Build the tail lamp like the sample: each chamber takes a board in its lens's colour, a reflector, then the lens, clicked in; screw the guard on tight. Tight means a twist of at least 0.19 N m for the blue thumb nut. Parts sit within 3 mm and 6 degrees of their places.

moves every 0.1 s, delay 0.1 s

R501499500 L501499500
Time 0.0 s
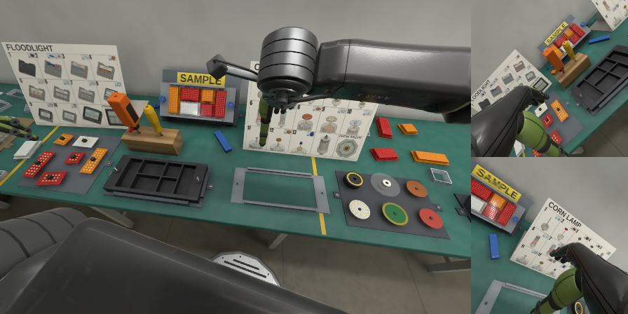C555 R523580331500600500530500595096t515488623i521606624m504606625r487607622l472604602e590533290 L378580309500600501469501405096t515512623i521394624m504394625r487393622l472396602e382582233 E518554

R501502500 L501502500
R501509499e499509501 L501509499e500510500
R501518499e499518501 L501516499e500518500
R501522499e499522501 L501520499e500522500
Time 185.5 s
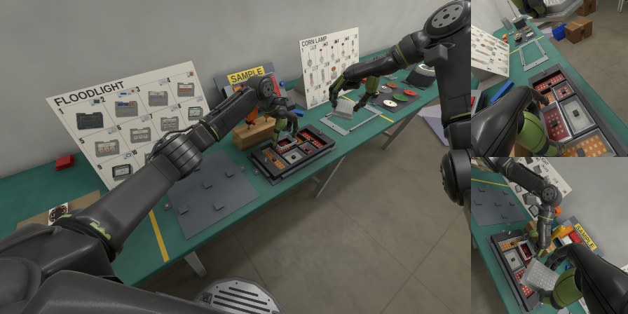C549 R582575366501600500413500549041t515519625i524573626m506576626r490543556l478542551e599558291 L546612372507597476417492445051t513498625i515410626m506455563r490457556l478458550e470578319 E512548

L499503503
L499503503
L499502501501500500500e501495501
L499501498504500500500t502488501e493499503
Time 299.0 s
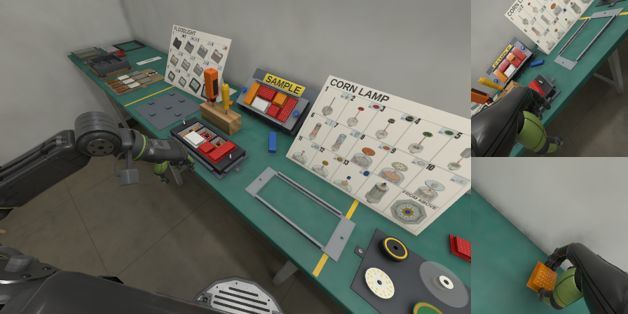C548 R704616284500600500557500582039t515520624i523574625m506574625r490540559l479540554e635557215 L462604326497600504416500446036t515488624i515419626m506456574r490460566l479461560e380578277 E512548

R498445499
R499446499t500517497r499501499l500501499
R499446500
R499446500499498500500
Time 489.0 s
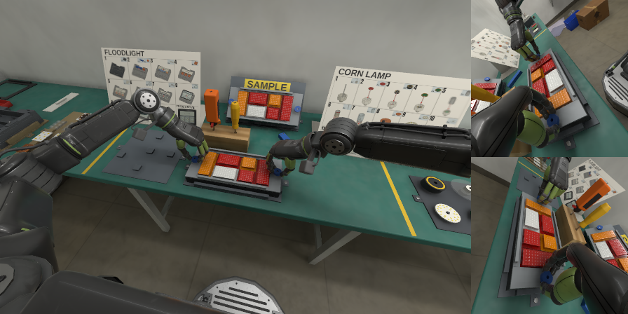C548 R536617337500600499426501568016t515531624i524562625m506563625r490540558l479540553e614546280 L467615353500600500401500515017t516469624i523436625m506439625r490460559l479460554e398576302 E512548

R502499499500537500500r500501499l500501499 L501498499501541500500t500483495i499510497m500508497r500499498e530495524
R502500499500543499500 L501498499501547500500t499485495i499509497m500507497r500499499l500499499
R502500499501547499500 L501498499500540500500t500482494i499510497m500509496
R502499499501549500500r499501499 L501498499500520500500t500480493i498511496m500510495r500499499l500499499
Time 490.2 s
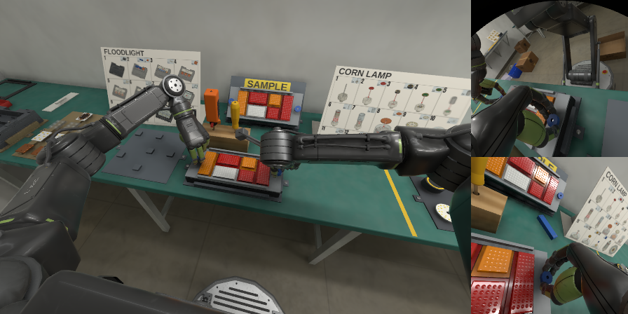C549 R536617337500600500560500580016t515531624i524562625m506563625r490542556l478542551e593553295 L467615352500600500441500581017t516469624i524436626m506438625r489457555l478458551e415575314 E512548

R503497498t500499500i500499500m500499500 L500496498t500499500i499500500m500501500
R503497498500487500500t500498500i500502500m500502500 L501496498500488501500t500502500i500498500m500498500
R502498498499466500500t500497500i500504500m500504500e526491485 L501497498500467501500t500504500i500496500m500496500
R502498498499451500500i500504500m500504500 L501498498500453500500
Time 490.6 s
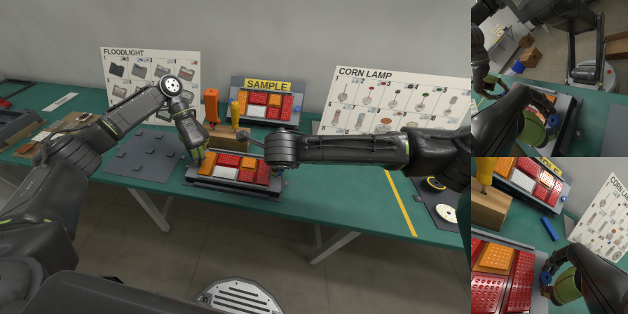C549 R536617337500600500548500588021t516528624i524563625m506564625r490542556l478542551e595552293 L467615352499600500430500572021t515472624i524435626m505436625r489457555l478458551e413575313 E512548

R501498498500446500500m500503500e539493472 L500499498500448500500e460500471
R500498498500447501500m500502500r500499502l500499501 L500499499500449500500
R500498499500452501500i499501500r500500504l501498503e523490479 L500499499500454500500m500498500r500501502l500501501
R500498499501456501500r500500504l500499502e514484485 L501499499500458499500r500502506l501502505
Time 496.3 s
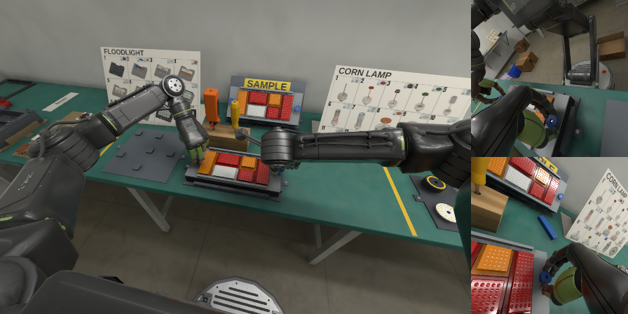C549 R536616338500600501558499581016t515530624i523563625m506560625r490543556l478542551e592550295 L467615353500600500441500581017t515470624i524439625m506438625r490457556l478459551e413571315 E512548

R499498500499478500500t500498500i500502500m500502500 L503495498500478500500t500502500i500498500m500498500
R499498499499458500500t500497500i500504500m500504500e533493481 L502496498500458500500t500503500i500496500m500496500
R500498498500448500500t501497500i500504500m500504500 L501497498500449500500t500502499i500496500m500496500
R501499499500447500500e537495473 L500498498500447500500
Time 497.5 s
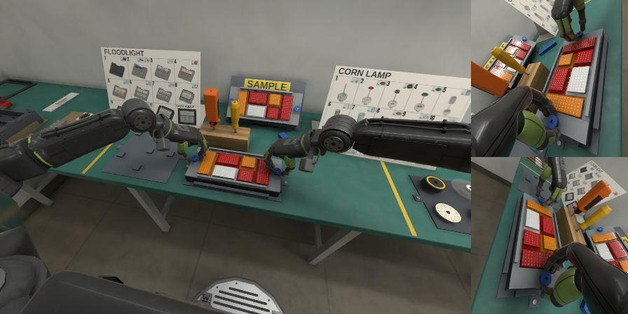C548 R535616338501600500418501557028t515525624i524568625m506568625r491539563l479539556e612544281 L467614353500600500420500440028t515475625i524432625m506432625r490459563l479460557e388568294 E512548

R500498499500467501500l501500502 L501499499500468500500r500500502
R500499498500465501500r500500502l500500502 L501499499500465500500r500500502
R500499498500457500500r500500502e479520519 L501499499500457501500r500500502l501500501
R500499499500450500500r500501501 L501499499500451501500r500501501
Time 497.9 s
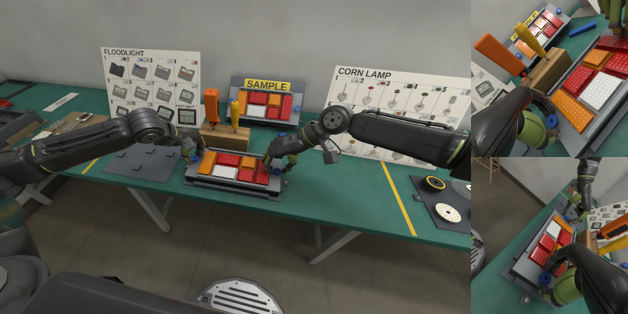C548 R535616338500600500400500510028t515525624i524568625m506568625r491539565l479539559e610553283 L467614352500600500459500409028t515475625i524432625m506432625r490459565l478460558e388569294 E512548

R499499499500447500500e460510528 L501498500500448501500
R500499499500447500500 L500498500500453501500
R500499499501447499500 L500500499500465501500
R500500498501452499500e454499520 L501501498500479501500
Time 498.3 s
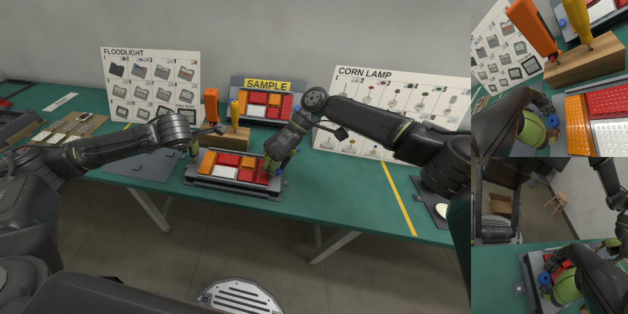C549 R535616338499600500422499437028t515525624i524568625m506568625r491540565l479539559e595558294 L467614352501600500528500404028t515475625i524432625m506432625r490460566l479460559e400575304 E512548

R500500498500464499500 L500500498500491501500
R501501499500479499500
R501502499500491499500 L501500498
hold
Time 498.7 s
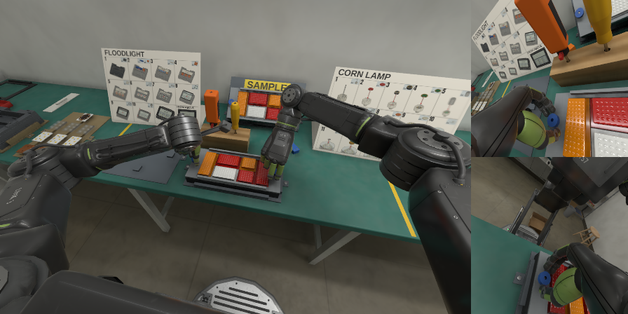C549 R535618338499600499458499409028t515525624i524568625m506568625r491540565l479539559e580559300 L467615352500600500541500409028t515475625i524432625m506432625r490460566l479460559e405578307 E512548

hold
hold
R501498499t500505500i500495500m500495500 L500500499t500494500i500504500m500505500
R502498499501504499500 L499500500500503500500
R502499499501523500500t500505500i500495500m500495500 L499500500500523500500t500495500i500504500m500505500
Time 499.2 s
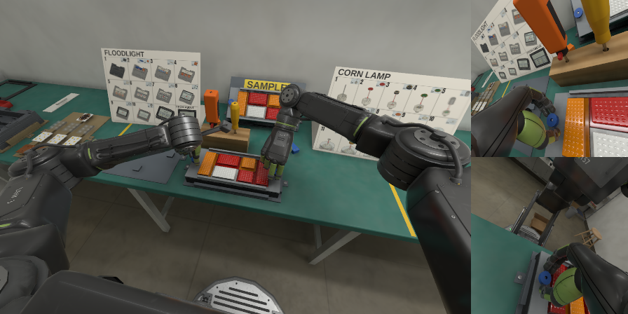C549 R535618338500600499459499409026t515526624i524567625m506567625r491540565l479539559e579559300 L467616352500600500540500408026t515474625i524433625m506433625r490460566l479460559e405578307 E512548

R501499499500544500500t501501500i500499500m500499500e540500485 L500499499500544500500t500500499i500505500m500504500
R502499498500553501500t502509498i499496499m500497499r499500499l500500499 L501499498500553499500t500494498i500501499m500502499e463484471
R502499498500554501500t503517494i499492497m500493496r499500497l501500497 L501498498500554499500t500485496i499505498m500505498r500499498l500500499
R501498499500550501500t504522492i498490496m500491495 L501498498500550499500t501478493i498509497m499508496r500500497l500500497e478477481
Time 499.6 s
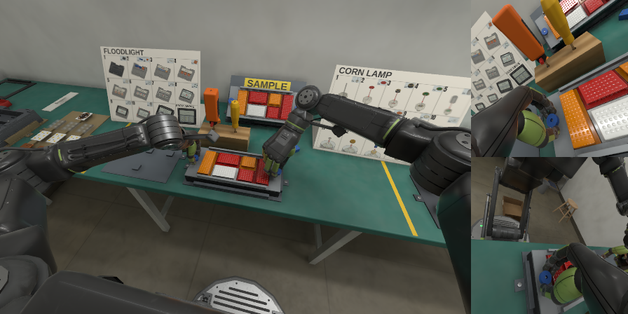C549 R536617338501600500418501442019t513529624i524564625m506563625r490540565l479539559e594557294 L467615353499600499489499401019t516471624i524436625m506438625r490460566l479460559e394572299 E512548

R500499499500545501500i498489496r500500497l501501497 L501498499500545499500t501477492i498511497m499510496e485477489
R500498499500542501500t504521493i498488497m499491497r500500497l501501497 L500498499500541498500r500500497l500500498
R500498499501539501500e519478484 L501498500501538498500r500500497l500500498e498496499
R500498499501536501500r500501497l500500498 L501497500501536499500l501499498
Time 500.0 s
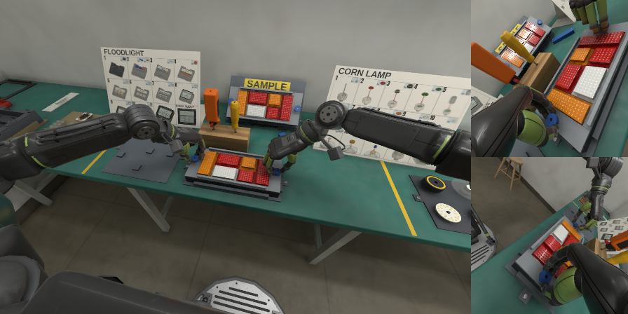C549 R536617338501600499400501507016t514531624i523563625m506561624r490540561l479540555e608554285 L467615352499600499428499430016t516468624i524436625m505438625r491460563l479460556e387565294 E512548

R500498499501534500500m500493497l500500498e503467493 L501497499500535499500r500500497l501499498
R500499499500532500500 L501498499500532499500
R500499499500529501500i498489496r500501498l500501498e495474499 L501497499500529499500r499499497l500500498
R500499499500527501500e498492500 L501497499500527500500
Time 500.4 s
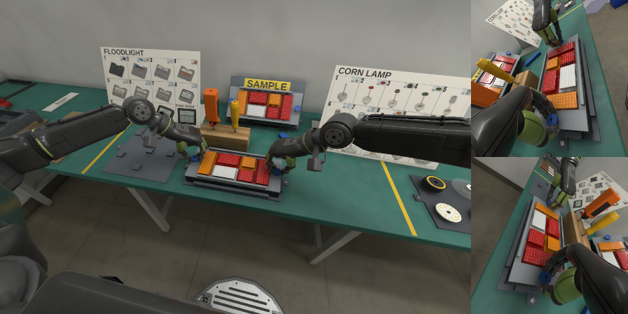C548 R536617338501600500417501555016t514530624i524562625m506560624r490541558l479540553e611540281 L467615353500600500403500474016t516468624i524436625m505438625r491460559l479459554e390566297 E512548

R500499499500527500500e503510500 L502498498500527500500t500481494m501508496l500500498
R500499499500532500500t505522492r500501499l500501499e504525502 L502497498501532500500t500479493m501509496r500499499l500499499
R500499499501539500500 L501497498500539500500l500499499
R500499500501545500500 L501497499500544500500t500478492r500499499
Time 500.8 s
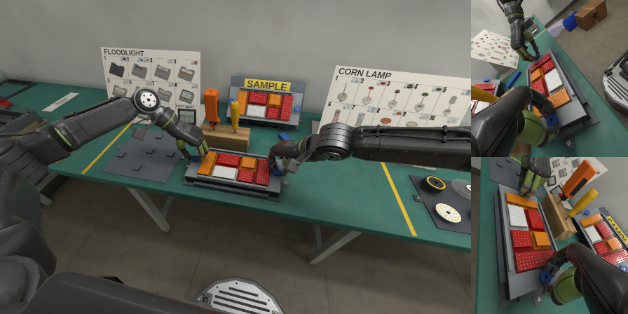C549 R536617337500600499447501585016t513530624i523562625m506561624r490542557l478541551e612543281 L467615353500600500401500517017t516469624i524437625m506438625r490459557l479459552e396568303 E512548

R500499500501550499500 L501497499500550500500r500499499e540500529
R500499500501554499500 L501497499500547500500
R499499500501556500500 L501497499500528500500
R499499499500551500500e459507525 L501497498
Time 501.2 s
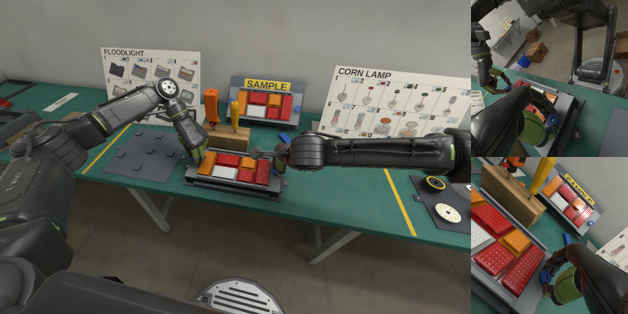C549 R536617338500600500515500599016t513531624i523562625m506561624r490542556l478542551e603548289 L467615353501600500434500575017t515469624i524437625m506438625r490458556l478458551e411569314 E512548

R499498499500530499500t507522492r499501499
L501497498500500501500
Lt500479493r499499499
hold
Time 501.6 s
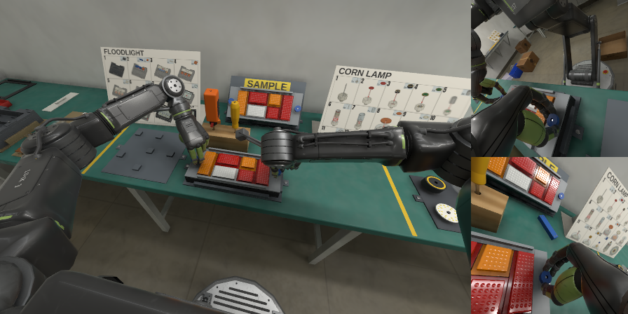C549 R536617337500600500559500581016t513531624i523563625m506561624r490543556l478542551e592549295 L467615352501600500441501581017t515469624i524437625m507438625r490458556l478458551e413568315 E512548

Rt504514496i499492498m500495498 Lt500486496i499506498m500506498r500499500
R500497500t501503499i500498499m500499499 L501495498t500497499i500501499m500501499r501500500
R500496501500494500500t500498500i500501500m500502500 L500493498500494501500t500501500i500498500m500498500
R500497501500474500500t500497500i500503500m500503500 L500494498500474501500t500503500i500496500m500496500r500501500
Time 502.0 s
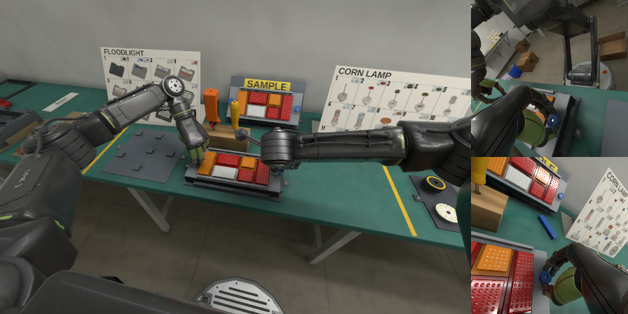C549 R535617337500600500558500581017t513530624i523563625m506562625r489543556l478542551e592549295 L467615352501600500441501581018t515470625i524436625m507438625r490457556l478458551e413568315 E512548

R501497500499455499500t500497500i500504500m500504500 L500497498501455501500t500503500i500496500m500496500e464498477
R502498498499447499500 L500499497500447501500i500498500
R502499499500448500500e536494473 L500500498500447500500
R502500499500452501500t501500500i500501500m500502500r500499502l500499501 L500500499500452500500t500501500m500499500r500501504l500501503
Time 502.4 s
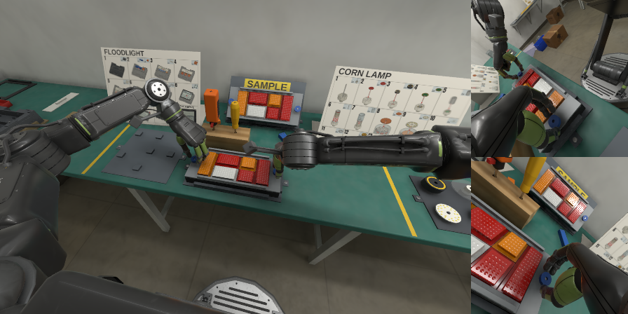C549 R535616338501600499507501600025t513526624i523567625m506566625r489543556l478542551e604548288 L467614352499600500407499538026t515474625i524432625m507433625r490458556l478458551e401568307 E512548

R502499500500456500500r500498506l501498505e516488484 L499500499500457500500m500499500
R502499500500461500500t502500500r500499504l501499504 L500500499501462500500r500501507l500502506
R502498500500466501500r501497504l500500504 L500500499501466500500
R501499500500470501500r501498504l500499504 L500499499500469500500i500499500r500500504l500500503
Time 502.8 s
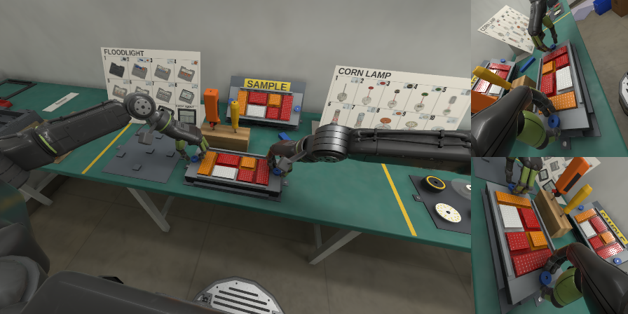C548 R535616338501600500444501583027t514526624i523568625m506567625r490541560l478540554e611543281 L467614353499600500404500474027t515474625i524432625m507432625r490459561l478460555e390565297 E512548

R501499500500471500500l501499504e500505501 L501499499500470500500l501500502
R501499500500470500500r500500502e499512503 L501499499500470500500r500500502
R501498500500469500500t500499501m500501501r500500502 L500499498500470500500
R500499499500469501500r500501501l500500501 L500499499500469500500l500500501
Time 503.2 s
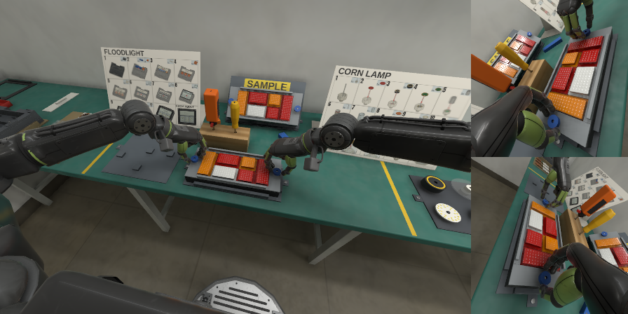C548 R535616338501600500414501551027t515526624i523568625m506568625r491539564l479539559e612545281 L467614353500600500425500434028t515474625i524431625m507432625r490459565l479461559e387564294 E512548

R500499498500465501500r500501501e489522512 L501499499500466501500
R500499498500458500500 L501499499500459501500
R500499499501452500500 L501499499501452501500
R500500499500448500500e461510527 L501499499501448501500
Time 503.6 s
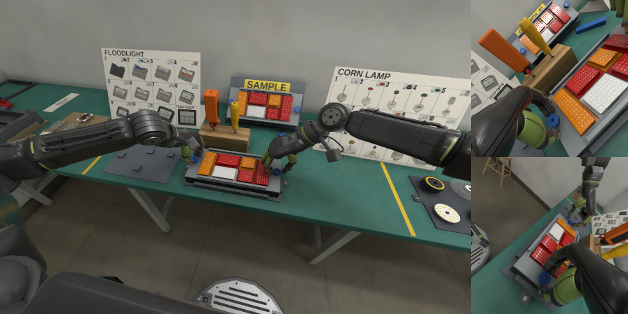C548 R535617338500600500400500500028t515525625i523568625m506569626r491540566l479539560e607555286 L466615352500600499468499405028t515474625i524431625m507432625r490459566l479461560e389566297 E512548

R500499499500446500500 L501498499500452500500
R500498499501446499500 L501500499500465501500
R500499498501452499500e453498520 L500500499500480501500e519502514
R500500498500465499500 L500500498500491501500
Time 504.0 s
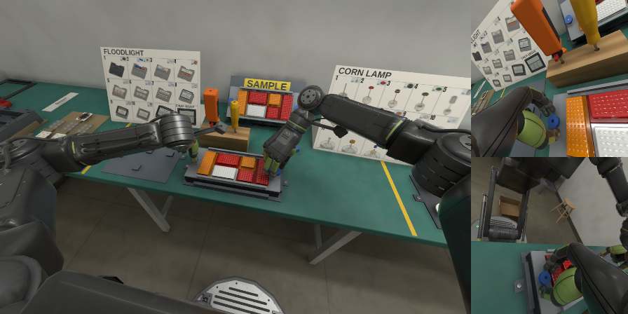C549 R535616338499600500430499429028t515525625i523568625m506569626r491540566l479539560e589558296 L467614352501600501533500406028t515474625i524431625m507432625r490459566l479461560e401571307 E512548

R501500499500479499500
R501501499501491499500
hold
R501499499500500499500
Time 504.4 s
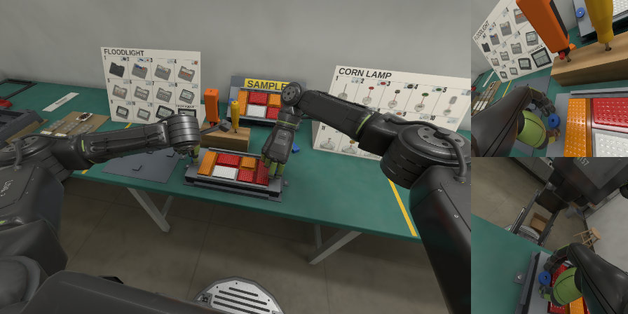C549 R535617338499600500459499409028t515525625i523568625m506569626r491540566l479539560e580558300 L467614352500600501541501409028t515474625i524431625m507432625r490459566l479461560e404571308 E512548

R501499499
hold
Rt500507500i500496500m500495500 L500500499t500494500i500504500m500505500
R501499498
